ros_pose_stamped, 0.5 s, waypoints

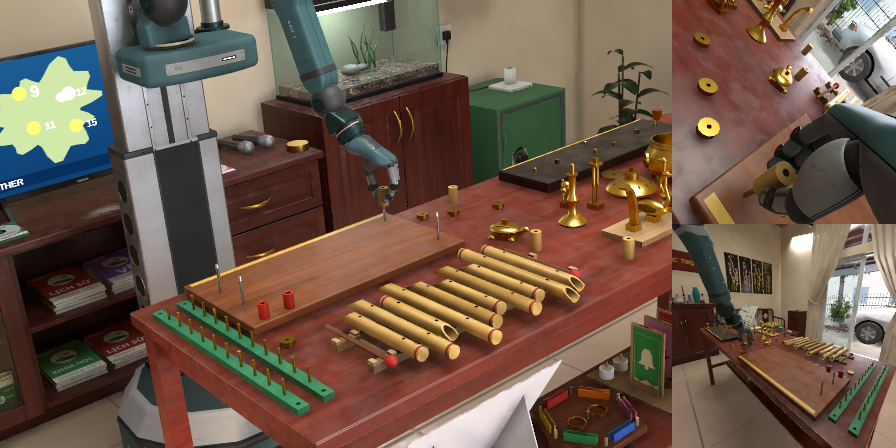R 598 217 864, 0 0 -100, 94 35 0, 13, tips 15 31 124, 24 61 126, 6 57 125. Base. Camera 2215 -872 1551, -80 48 -36, 54 84 -10
pose: {position: {x: 0.5983, y: 0.2174, z: 0.8636}, orientation: {x: 0.569, y: 0.822, z: -0.001, w: 0.000}}
gripper: {position: 0.0132}
thumb: {thumb_x: 0.0154, thumb_y: 0.0309, thumb_z: 0.1241}
index: {index_x: 0.0235, index_y: 0.0611, index_z: 0.1256}
middle: {middle_x: 0.0062, middle_y: 0.0572, middle_z: 0.1249}
base: {forward: 0.0000, left: 0.0000, turn_left: 0.000}

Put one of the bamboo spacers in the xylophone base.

pose: {position: {x: 0.5978, y: 0.2168, z: 0.8262}, orientation: {x: 0.572, y: 0.821, z: -0.001, w: -0.002}}
gripper: {position: 0.0000}
thumb: {thumb_x: 0.0164, thumb_y: 0.0390, thumb_z: 0.1221}
index: {index_x: 0.0226, index_y: 0.0558, index_z: 0.1241}
middle: {middle_x: 0.0060, middle_y: 0.0539, middle_z: 0.1236}
